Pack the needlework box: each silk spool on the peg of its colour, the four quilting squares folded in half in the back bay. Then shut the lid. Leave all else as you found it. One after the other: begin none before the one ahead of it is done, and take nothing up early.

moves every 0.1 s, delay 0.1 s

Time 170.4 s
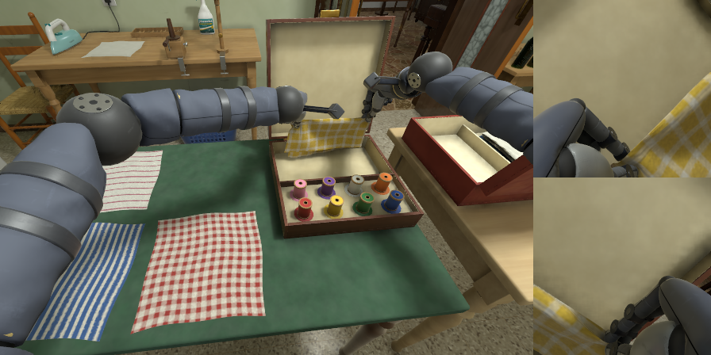C546 R571590404498599517490483598000t516538625i524549625m508548626r490543556l478542551e605550297 L520593400508593537481538409000t516461625i519449626m506455563r490457556l478458551e443545318 E502545

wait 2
R500500501 L500500501
R499500502 L499500503
R499501503 L499500505
R499501504 L499500506e504499500
R499502503 L499502504e503499500
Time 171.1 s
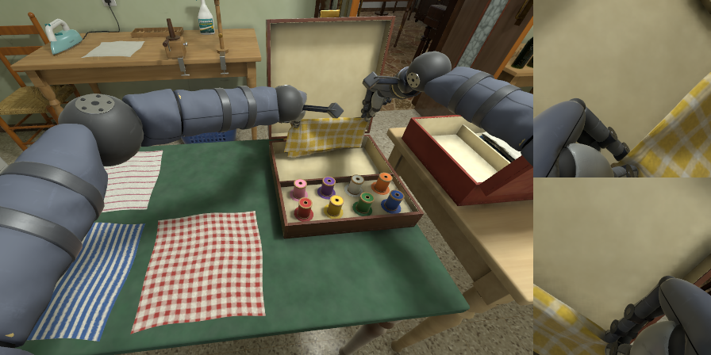C546 R571590405498599517490483598000t516538625i524549625m508548626r490543556l478542551e604550298 L520594402508593536481537409000t516461625i519449626m506455563r490457556l478458551e444545318 E502545

R499503500 L499502501499500501500
R500504495 L500504496
R501505492 L501504492499500500500
R501506490 L501506490498500500500
R501506490 L501506490497500501500
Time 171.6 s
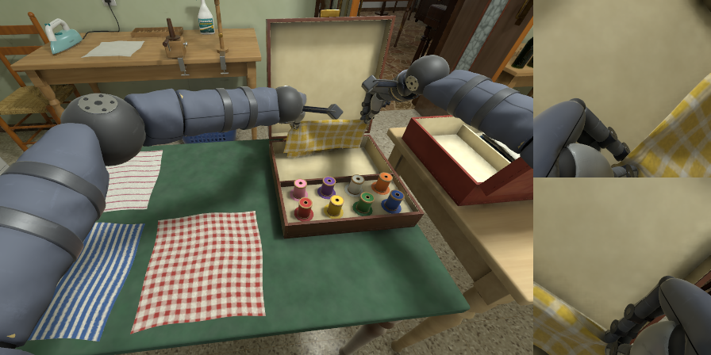C546 R571592403498599517490483598000t516538625i524549625m508548626r490543556l478542551e606551297 L520595401508593535480536409000t516461625i519449626m506455563r490457556l478458551e444545318 E502545

R501507491499500500500 L501507490497500501500
R501508491 L501507490496500501500
R501508491498500500500 L501507490496500501500
R501508491 L501507490496500501500
R501509490498500500500 L501508490496500500500
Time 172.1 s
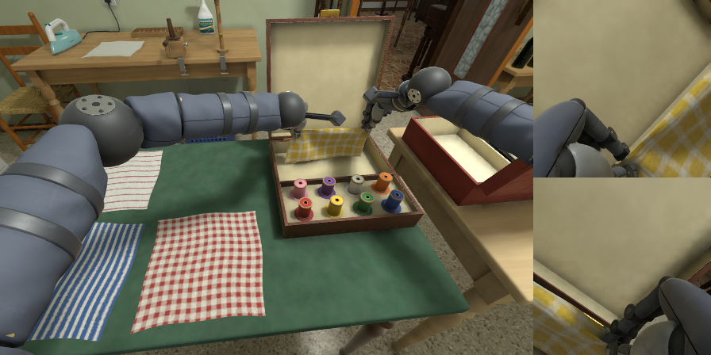C546 R571596398498599515490485598000t516538625i524549625m508548626r490543556l478542551e609553294 L521600395506596529480529407000t516461625i519449626m506455563r490457556l478458551e444546318 E502545

R501510490498500500500 L501508490496500500500
R501511490498500500500 L501509490496500501500
R501511490498500500500 L501510490495500501500e502499500
R501511490498500500500 L502510489495500501500
R501511490498500500500 L502509489496500501500
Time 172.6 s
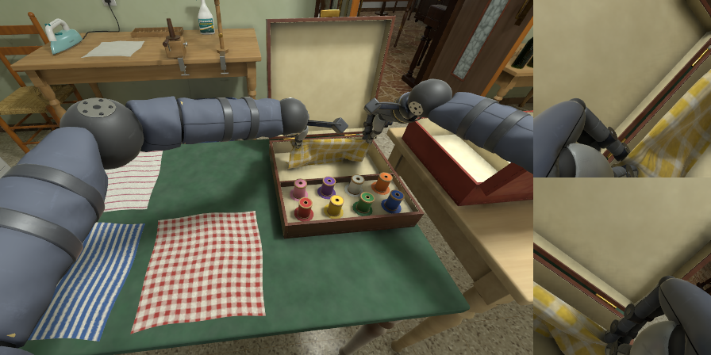C546 R572602392499599512490488599000t516538625i524549625m508548626r490543556l478542551e612554291 L521605389505598521479521404000t516461625i519449626m506455563r490457556l478458551e444546318 E502545

R501511490497500499500 L501510489496500501500
R500511490 L501510489496500501500
R500511490498500500500 L501509490496500501500
R501511490498500500500 L501509490496500501500
R502510491498500500500 L501508490496500501500
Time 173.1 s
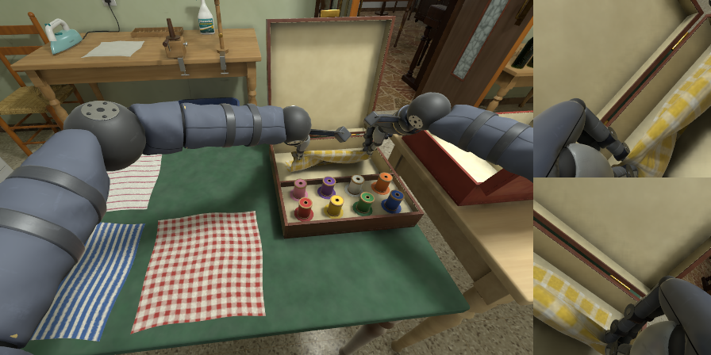C546 R572608387499600508490492599000t516538625i524549625m508548626r490543556l478542551e615556288 L522610383503599513479514403000t516461625i519449626m506455563r490457556l478458551e444548318 E502545

R501510492498500500500 L501508491496500501500
R500509492497500500500 L501507493496500501500
R500509492 L501508493496500501500
R501509492498500500500 L501508492496500501500
R501509492498500499500 L501507492497500501500
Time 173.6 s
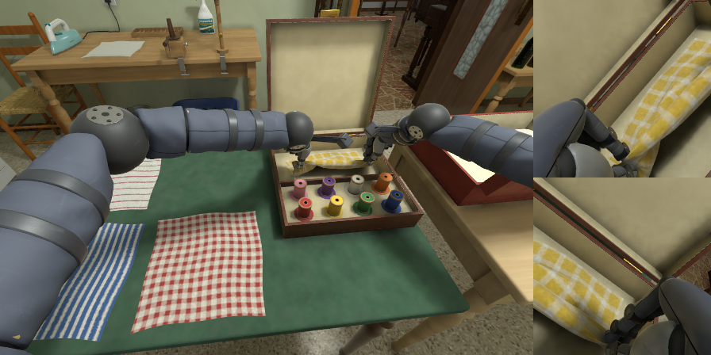C546 R573614382499600504490496599000t516538625i524549625m508548626r490543556l478542551e616558287 L523615378501600506479506402000t516461625i519449626m506455563r490457556l478458551e445550318 E502545

R501508493498500499500 L501507492497500500500
R501508493498500500500 L500507493497500500500
R500507495498500500500 L500505495497500501500
R500504497 L501503497
R500502498 L501501498e503497500
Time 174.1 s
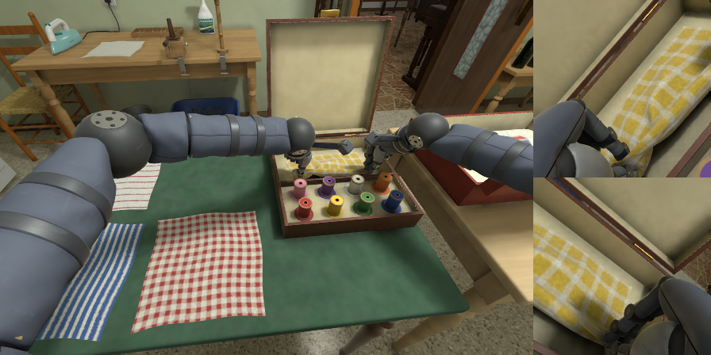C546 R573618379500600500490500600000t516538625i524549625m508548626r490543556l478542551e617558286 L523618375500600500479500402000t516461625i519449626m506455563r490457556l478458551e445551319 E502545

hold
hold
L499500500
hold
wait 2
Rt501522491i497490496m497491494r500500501l500500501 Lt501484494i501517493m500500501r500500501
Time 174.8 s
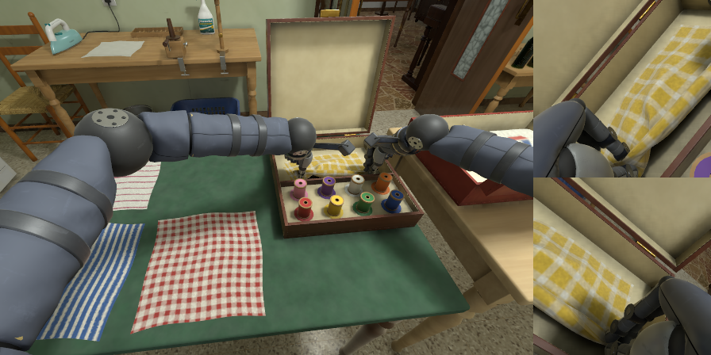C546 R573618378500600500490500600000t516538625i524549625m508548626r490543556l478542551e617558286 L523618374500600500479500402000t516461625i519449626m506455563r490457556l478458551e445550318 E502545

Rt500510495i499499499m499500497r500499502l501498502 Lt500494497i499506497m500501505r501502503l500501501
Rt499497499i500511501m500511500r500498505l500499504 Lt500505499i498493499m500501509r500501505l500501504
Rt499491500i501513500m501515501r500498508l500498505 Lt501508500i499489500m500499508r500501505l501502505
Rt499490501i500514500m500514501 Lt501509501i498488500m500500506r500501504
Rt500494500i500507499m499506500r500499505l500500502 Li499493500r500500502l500500502
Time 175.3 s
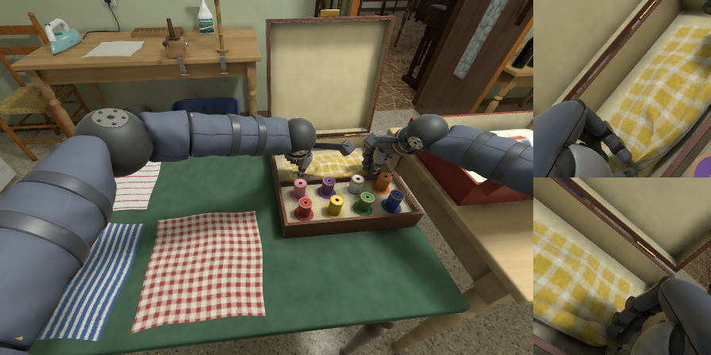C546 R573618378500600500490500600014t515532624i525561626m507562625r490541564l478539556e617558286 L523618374500600500479500402006t515468624i516439625m506455572r490459562l479460556e445550318 E502545

Ri499502500r500500502l501500502 Lt500502500i500498500r500500502l500500502
Rm500499500r500500501l501499502 Lr500500502
Rl500500502 Lt500499500r500500502l500500502
Rl500500501 Lr500500502
Rl500500501
Lr500501501
Ll501501501
R500499500 L500499500
R500497500 L500497500
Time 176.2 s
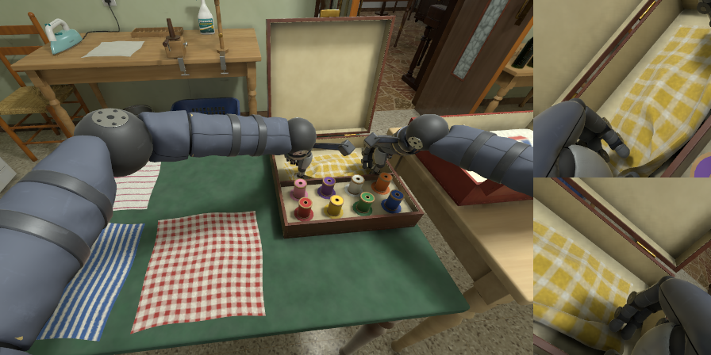C546 R573618378500600500490500600017t515531624i524563626m506563625r490540566l478539560e617558286 L523618374500600500479500402007t515469625i516437625m506456574r490460566l479461560e445550318 E502545

R500494499 L500494499
R500490499 L500491499
R500488499 L500488499
R500487498 L499487498
R499485497 L498485496
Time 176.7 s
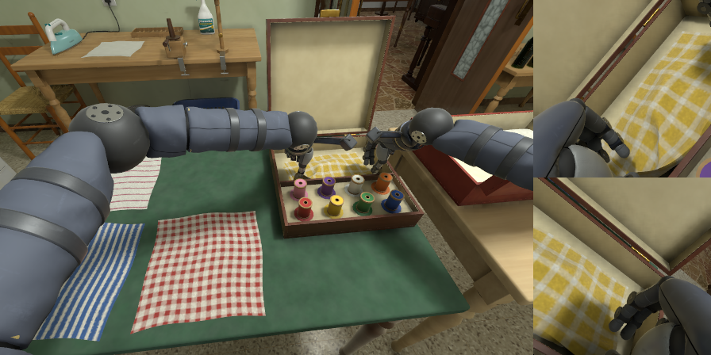C546 R573613378500600500490500600017t515531624i524563626m506563625r490540566l478539560e618557285 L523613374500600500479500402007t515469625i516437625m506456574r490460566l479461560e444548318 E502545

R498482495 L497482495
R498479493 L495480493
R498478492 L494478492e489484498
R497478491 L494477491e491483498
R497478492 L494478491
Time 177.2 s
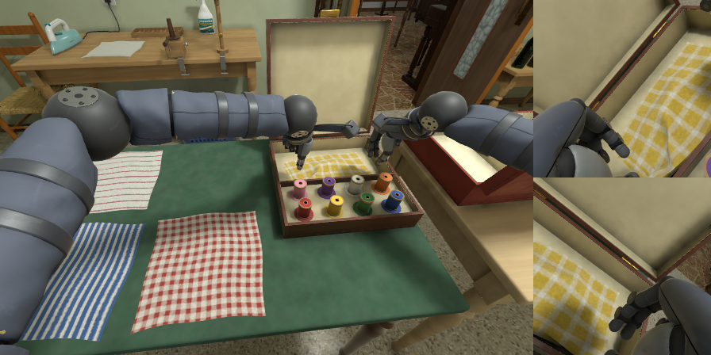C546 R572602374500600500490500600017t515531624i524563626m506563625r490540566l478539560e620553283 L520602370500600501479501402007t515469625i516437625m506456574r490460566l479461560e440540318 E502545

R498481493e502490496 L495482492
R498486495 L496487495
R499493497 L497493497
hold
L501499500
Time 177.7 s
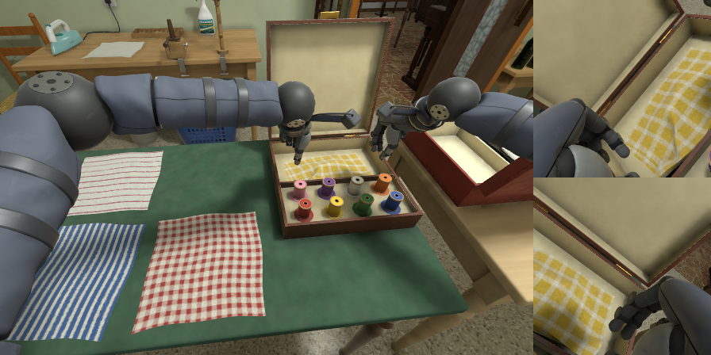C546 R572597372500600500490500600017t515531624i524563626m506563625r490540566l478539560e621550282 L518597368500600500479500402007t515469625i516437625m506456574r490460566l479461560e437537317 E502545

hold
hold
hold
L499503504
L498508508
L497513513501500499500
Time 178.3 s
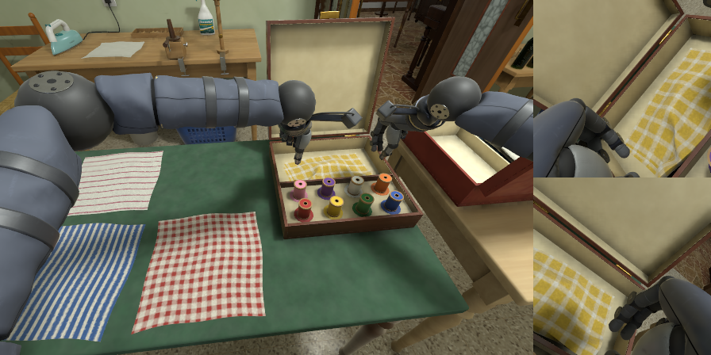C546 R572597372500600500490500600017t515531624i524563626m506563625r490540566l478539560e621550282 L518598369500600500479500402007t515469625i516437625m506456574r490460566l479461560e437539318 E502545

L497517518502501499500
L496519519502501499500
L497519519502501500500
L497519516502500500500
L498520512
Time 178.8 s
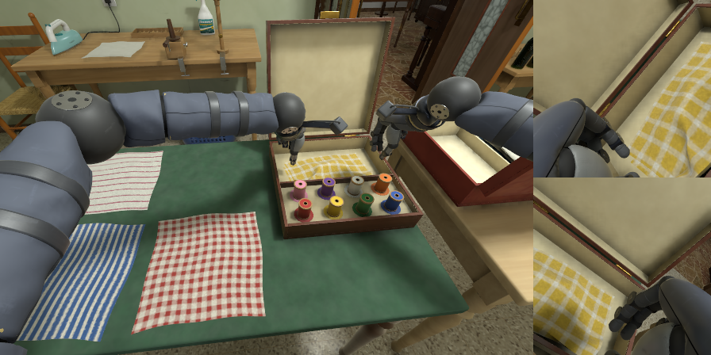C546 R572597372500600500490500600017t515531624i524563626m506563625r490540566l478539560e621550282 L517607378500600503477503403007t515469625i516437625m506456574r490460566l479461560e439546318 E502545

L499519509
L499518506
L499516504e504506500
L500514502
L500511502
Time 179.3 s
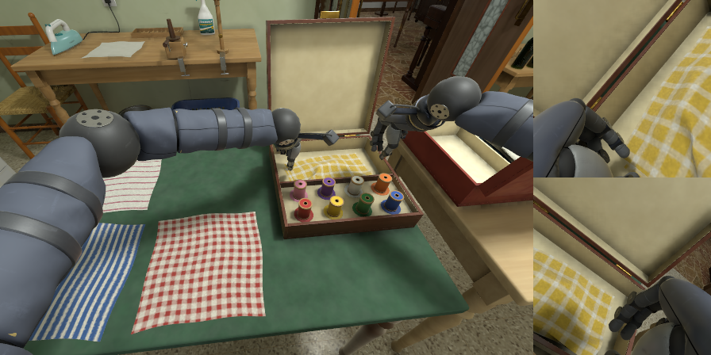C546 R572596372500600500490500600017t515531624i524563626m506563625r490540566l478539560e621550282 L516616382501600504478504403007t515469625i516437625m506456574r490460566l479461560e441550319 E502545

L499510501
L500508500
L500506499
L500504499
L500502500
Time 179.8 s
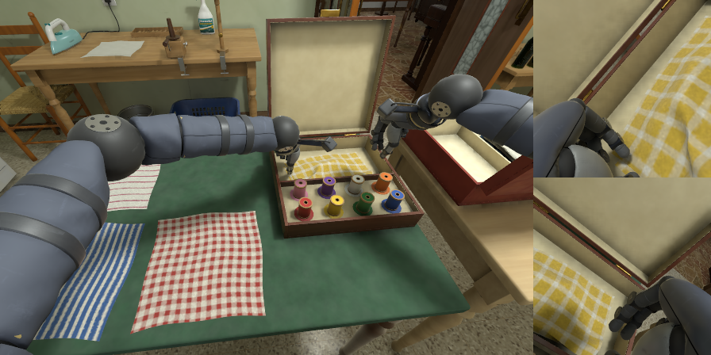C546 R572596372500600500490500600017t515531624i524563626m506563625r490540566l478539560e621550282 L516621382501600504478504403007t515469625i516437625m506456574r490460566l479461560e442553319 E502545

L500501500
hold
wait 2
L500500500
L500501500
L500502500
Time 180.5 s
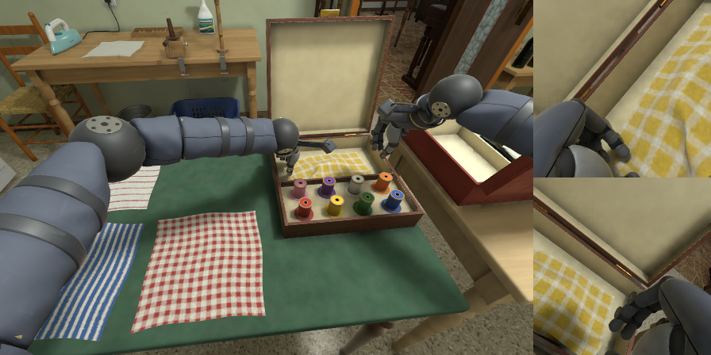C546 R572596372500600500490500600017t515531624i524563626m506563625r490540566l478539560e621550282 L516621383501600504478504403007t515469625i516437625m506456574r490460566l479461560e442553319 E502545

L500502500
L501502500
hold
hold
hold
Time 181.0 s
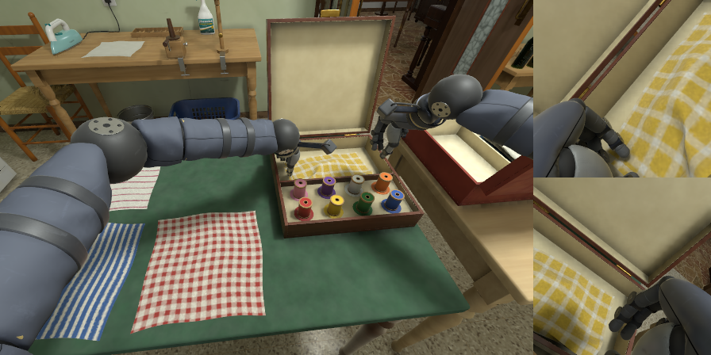C546 R572596372500600500490500600017t515531624i524563626m506563625r490540566l478539560e621550282 L517622383501600504478504403007t515469624i516437625m506456574r490460566l479461560e442554319 E502545

Lt501501500
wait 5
Lt500502500
hold
hold
hold
Lt500498500i500504499r500500499
Lt500493499i501508498m500500497r500500497l500500498
Lt501489497i502511497l501500497
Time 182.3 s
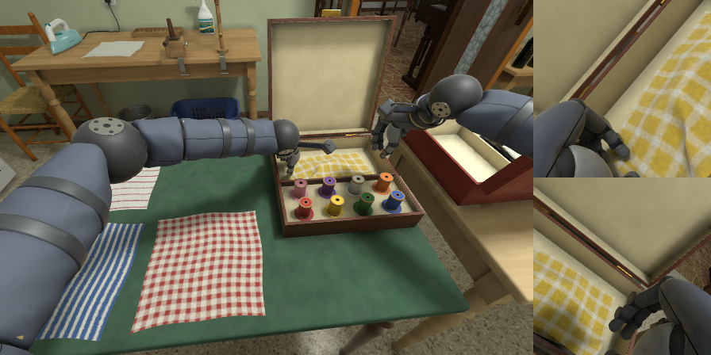C546 R572596372500600500490500600017t515531624i524563626m506563625r490540566l478539560e621550282 L517622383501600504478504403005t515468624i516439625m506456574r490460566l479461560e442554319 E502545

Lt499503501i499496501m500501500r500500499l500500499
Lt499507502m500500502r500500502l500500502
Lt499508502m500500502l500500502
Lt500506501m500500502
Lt500506501m500500501
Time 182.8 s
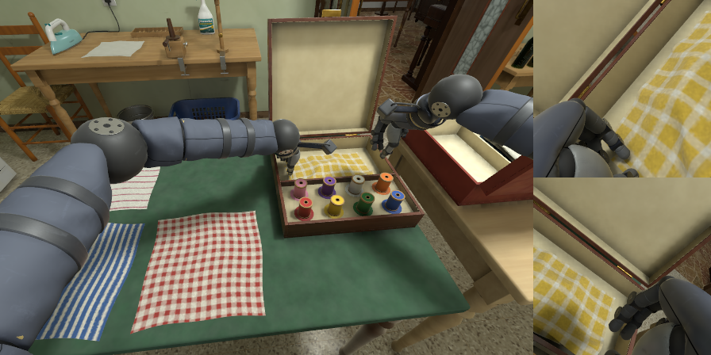C546 R572596372500600500490500600017t515531624i524563626m506563625r490540566l478539560e621550282 L517622383501600504478504403004t515467624i515438625m506456574r490460566l479461559e442554319 E502545

hold
hold
Lt500505501
hold
Lt499504501
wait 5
Lt499502500
hold
hold
hold
Lt499501501
hold
hold
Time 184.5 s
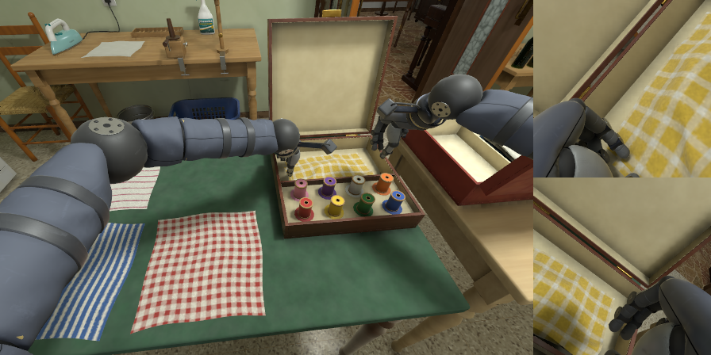C546 R572596372500600500490500600017t515531624i524563626m506563625r490540566l478539560e621550282 L517622383501600504478504403007t515469625i515437625m506456574r490460566l479461559e442554319 E502545

L499502500t499501500
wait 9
Lt498501500
hold
hold
hold
hold
hold
hold
hold
Lt499502500
hold
hold
hold
hold
hold
Lt499502501
hold
hold
hold
hold
hold
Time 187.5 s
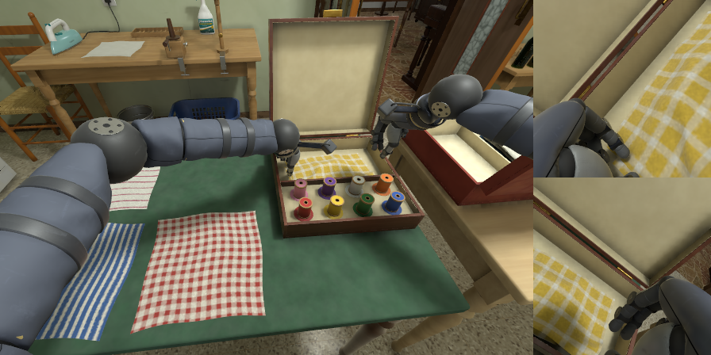C546 R572596372500600500490500600017t515531624i524563626m506563625r490540566l478539560e621550282 L517622383501600504478504403007t515469625i515437625m506456574r490460566l479461559e442554319 E502545

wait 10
Lt499503500
hold
hold
hold
hold
hold
Lt499502501
hold
hold
L500498500
L500495500
L500489500t500500499
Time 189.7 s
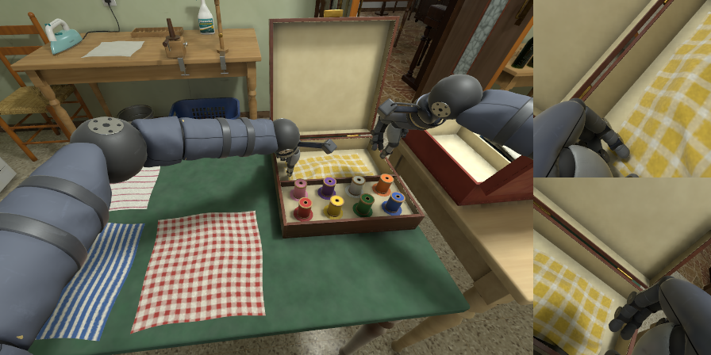C546 R572596372500600500490500600017t515531624i524563626m506563625r490540566l478539560e621550281 L517621382501600504478504403009t514471625i515437625m506456574r490460566l479461559e442553318 E502545

L500484500t501498499
L501482500
L501483500
L500483498
L498482495e494486499
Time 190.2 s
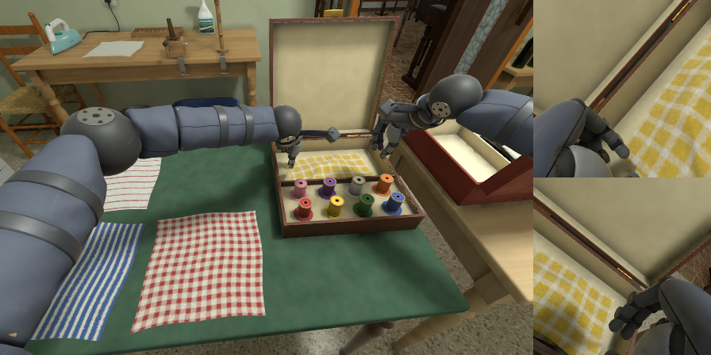C546 R572596372500600500490500600017t515531624i524563626m506563625r490540566l478539560e621550282 L517612382501600504478504403007t515469624i515437625m506456574r490460566l479461559e441549318 E502545

L495481490e491483499
L494480486
L494481484
L493481484
L493480485500501500500
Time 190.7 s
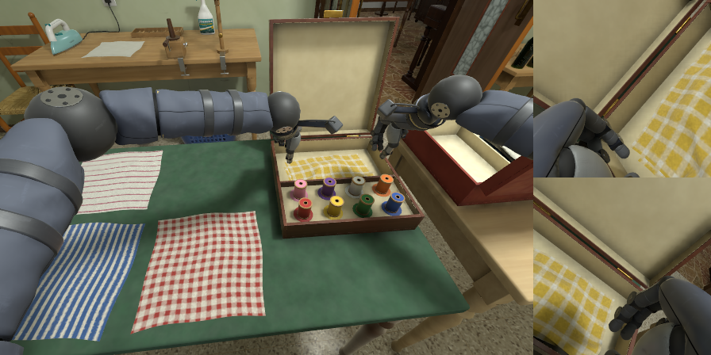C546 R572596372500600500490500600017t515531624i524563626m506563625r490540566l478539560e621550282 L514602375501600504478504403007t515469624i515437625m506456574r490460566l479461559e434541318 E502545

L494481485
L495485488
L497490491
L498494496
hold
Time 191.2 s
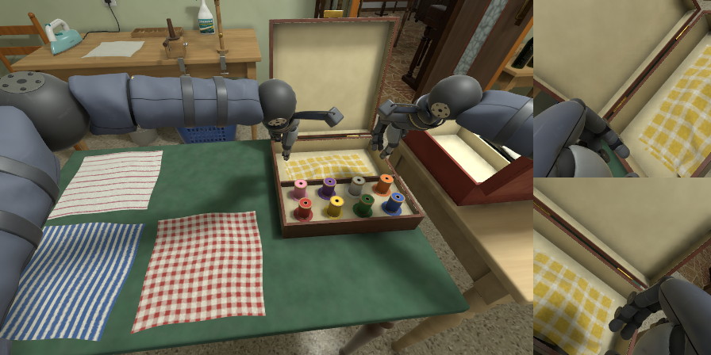C546 R572596372500600500490500600017t515531624i524563626m506563625r490540566l478539560e621550282 L512595370501600504477505403007t515469624i515437625m506456574r490460566l479461559e429537316 E502545

hold
hold
L501503502500499501500t500509500i500491500
L502505506500497503500t500514500i500486500
L504508511500495505500
R500500500 L505510515500494507500
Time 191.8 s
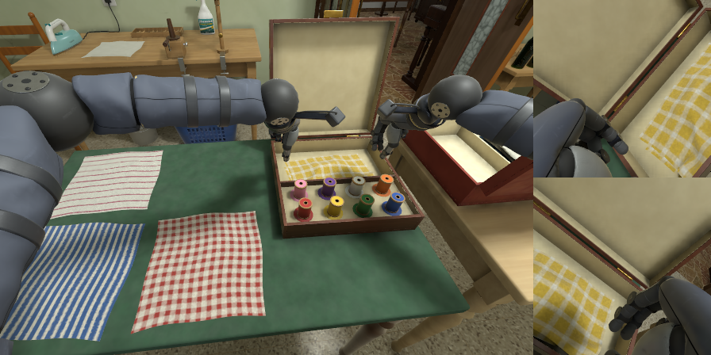C546 R572596372500600500490500600017t515531624i524563626m506563625r490540566l478539560e621550282 L512596372498600504480504402023t515480624i515427625m506456574r490460566l479461559e434538317 E502545

L505512517500494508500e531501502
L505512518500494509500e534503501
L506511518500493509500e535510500
L506512517500493508500e535517500
L505513515501494507500e530520499
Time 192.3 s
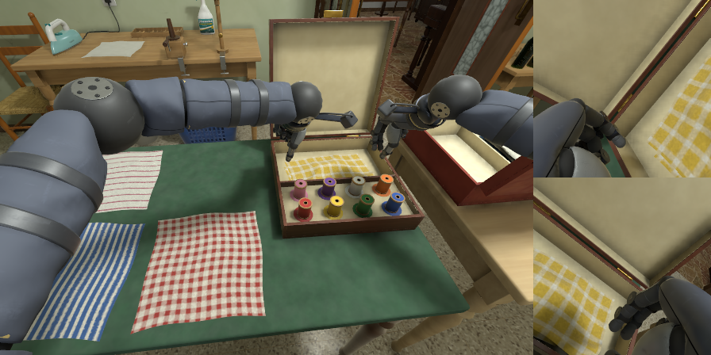C546 R571596372500600500490500600017t515531624i524563626m506563625r490540566l478539560e621550282 L515603381482598502492500400028t515483624i515423625m506456574r490460566l479461559e452542318 E502545

L504514513501495506500e527522498
L502515508500497504500e518521498
L501516503500499502500e507520499
L500517501e501519499
L500517500e499519499
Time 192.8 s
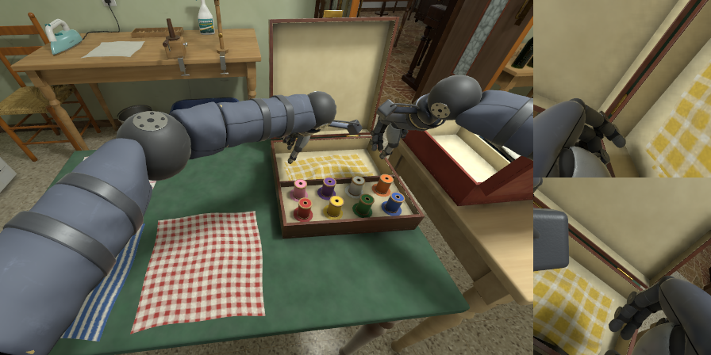C546 R571596372500600500490500600017t515531624i524563626m506563625r490540566l478539560e621550282 L516610386474597501498500400028t515483624i515423625m506456574r490460566l479461559e460553317 E502545

L500515500e500516499
L500514500e502515499
L500512500e501512499
L500510500e501509499
L499507500e499508499
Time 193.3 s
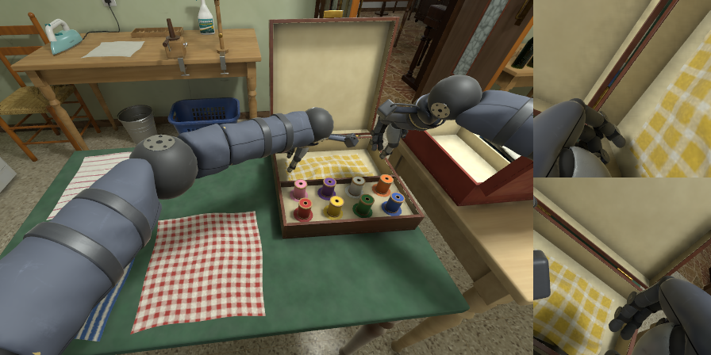C546 R571596372500600500490500600017t515531624i524563626m506563625r490540566l478539560e621550282 L516619386474597501498500400028t515483624i515423625m506456574r490460566l479461559e461561316 E502545

L500504500e500507499
hold
hold
hold
L500501500
L501503500
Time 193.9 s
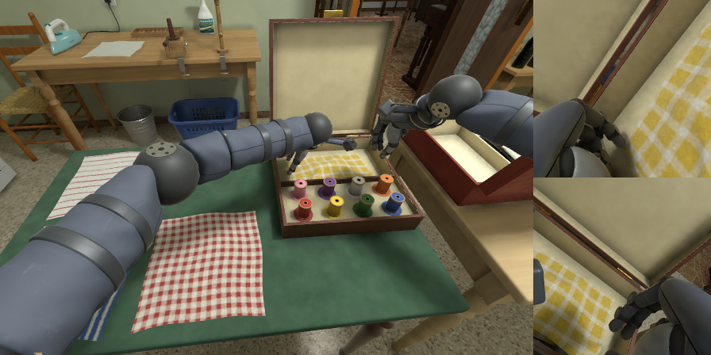C546 R571596372500600500490500600017t515531624i524563626m506563625r490540566l478539560e621550282 L516620386474597501498500400028t515483624i515423625m506456574r490460566l479461559e461563316 E502545

L501504501
L501505501
L500505500
L500504500
hold
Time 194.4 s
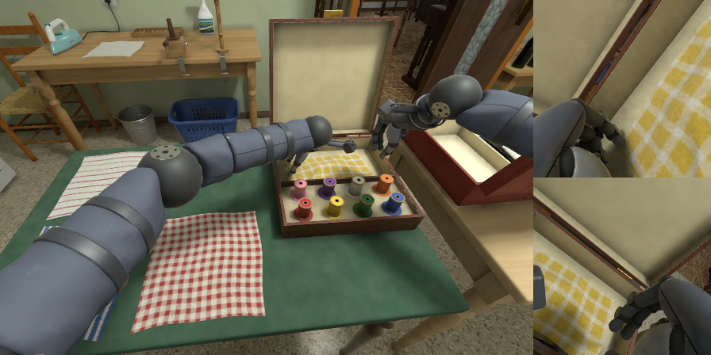C546 R571596372500600500490500600017t515531624i524563626m506563625r490540566l478539560e621550282 L516622386474597501498500400028t515484624i515423625m506456574r490460566l479461559e462564315 E502545

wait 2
Li500499500
Lt501499500i499500500
L499502501t500495500i500504500
L499502503
L500502505i500505500
L500502505t501496500i500505500
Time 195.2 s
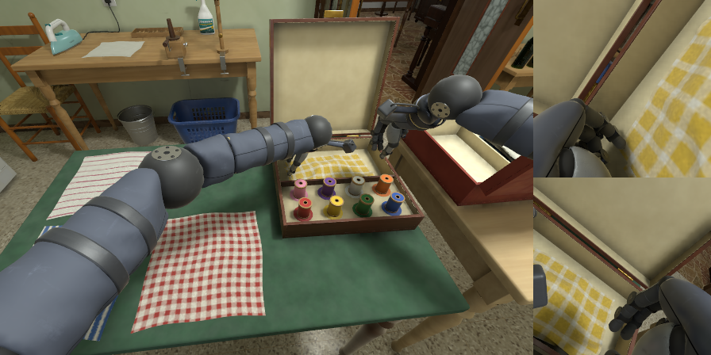C546 R571596372500600500490500600017t515531624i524563626m506563625r490540566l478539560e621550282 L516622387474597501498500400024t514480624i515427625m506456574r490460566l479461559e463564315 E502545

L500502504t501496500i500504500
hold
Lt501496500
Li500503500
L499502500t501490498i501510498m500500498r500499498l500500498
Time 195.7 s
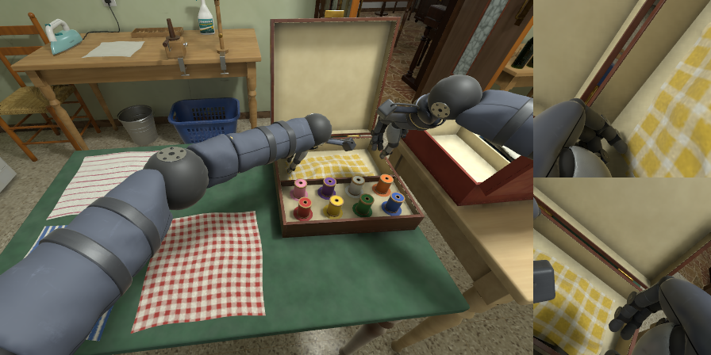C546 R571596372500600500490500600017t515531624i524563626m506563625r490540566l478539560e621550282 L517622388474597501498500400018t514477624i515432625m506456574r490460566l479461559e464564315 E502545

Lt502484496i502516496m500500497r500500497l501500497
Lt502485496i502514496m500500497r500500497
Lt500505502i499491502m499500500r500500499l501500500
Lt499512504m500500502r500500502l500500502
L500498500t499513504i498487503l500500503
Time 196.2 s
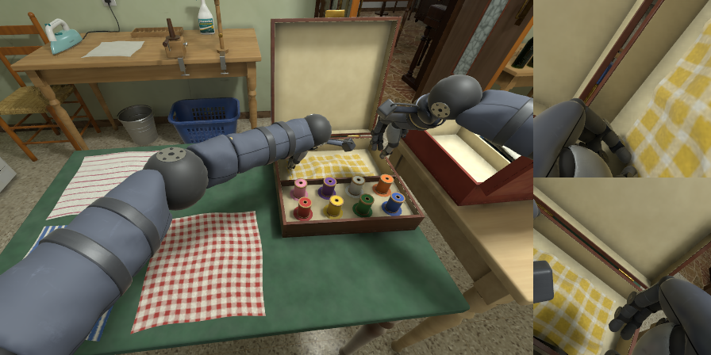C546 R571596372500600500490500600017t515531624i524563626m506563625r490540566l478539560e621550282 L516622389474597501498501400007t515469623i516437624m506456572r490460564l479461558e464564315 E502545

L500495500t500509502i499493502m500500502r500500502l500500502
L500494500t500506501i499498501
Lt500500499r500500501
Lt500497499i500502499
hold
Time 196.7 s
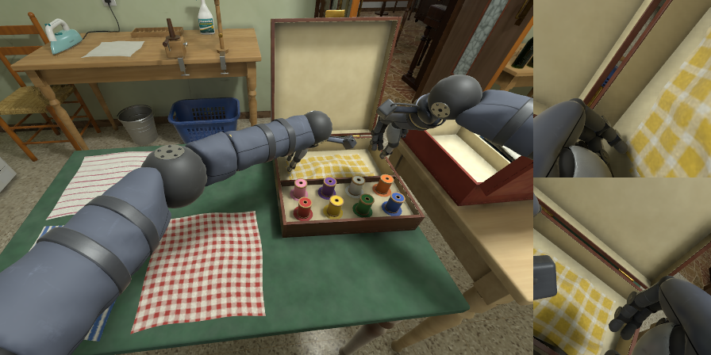C546 R571596372500600500490500600017t515531624i524563626m506563625r490540566l478539560e621550282 L516621388474597501498500400017t515476625i515431626m506456574r490460566l479461559e464563315 E502545

L500497500
L500493500
L500488500
L499483500
L499480499
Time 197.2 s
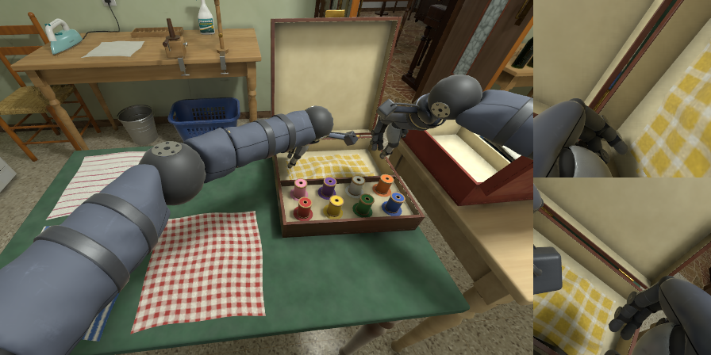C546 R571596372500600500490500600017t515531624i524563626m506563625r490540566l478539560e621550282 L516616388474597501498500400015t515475624i515432625m506456574r490460566l479461560e463561315 E502545

L499479498500500499500
L497480494500501497500
L494482489499502495500
L491483485499503494500
L490483482499503493500
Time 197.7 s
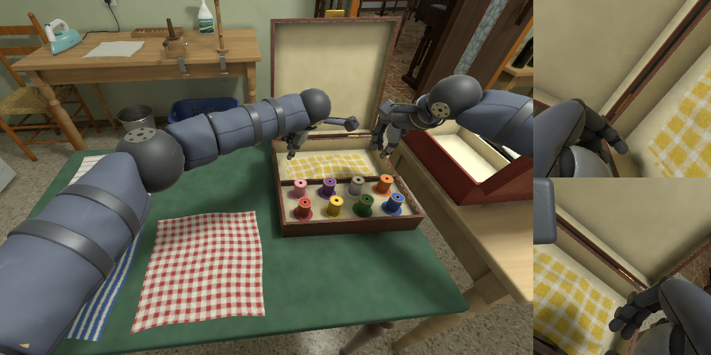C546 R571596372500600500490500600017t515531624i524563626m506563625r490540566l478539560e621550282 L514606384481598501495500400015t515475624i515432625m506456574r490460566l479461560e452557318 E502545

L490483481499503492500e465492503
L490483481499504492500e465492501
L490484481499504493500e468497499
L490484482499504492500
L491486485499503493500
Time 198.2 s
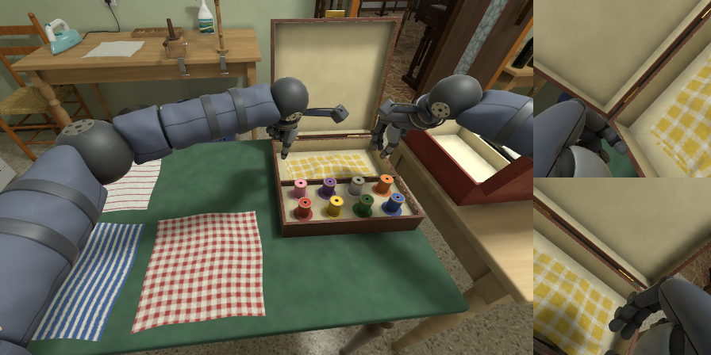C546 R571596372500600500490500600017t515531624i524563626m506563625r490540566l478539560e621550282 L509597374495600501488501401015t515475624i515432625m506456574r490460566l479461560e433555318 E502545

L493490488499502495500
L497494493
L499498497499501499500
hold
hold
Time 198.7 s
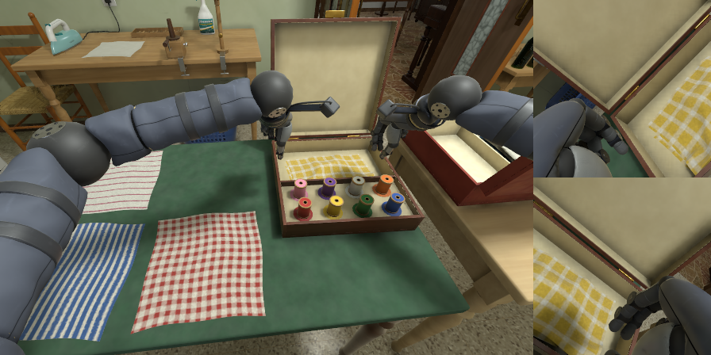C546 R571596372500600500490500600017t515531624i524563626m506563625r490540566l478539560e621550282 L508594370500600500486500401015t515475624i515432625m506456574r490460566l479461560e428555317 E502545

L501500501
L504504504499500502500t500495500i500504500
L507508507497500503500
L511511510496500504500t500495500i500504500
L513514513496500505500t500500499i500501500
